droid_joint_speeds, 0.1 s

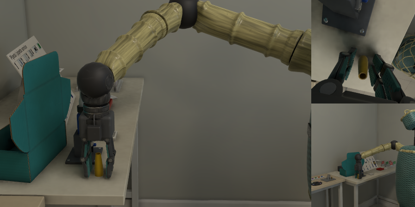R joints 108 20 68 98 105 73 -25, 721 65 23, 0 0 -100, -99 -13 0, 42. Torso joints 519. Camera 436 925 485, 15 -94 -31, -99 -16 1

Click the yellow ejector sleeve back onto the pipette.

[0.00, -0.01, 0.01, -0.02, 0.02, 0.01, -0.02, 0.98, -0.001]
